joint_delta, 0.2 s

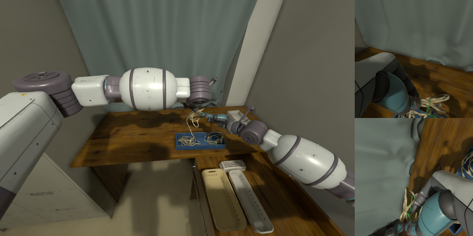R joints 51 59 -42 116 57 -24 133, 728 -151 374, 34 94 10, 77 -21 -60, 10, tips 22 36 153, 24 78 155, 9 54 93. L joints 111 23 -93 107 48 -91 140, 744 -90 403, 34 -38 -86, -73 -69 2, 0, tips 21 -48 154, 25 -66 156, 9 -56 79. Torso joints 521. Base. Head 0 36. Camera 173 0 751, 81 0 -58, 0 -100 0

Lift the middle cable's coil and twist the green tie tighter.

R502486502497488490505496t500501500i500501500m499500500 Lt502478492i503521492m500500500 B500500500
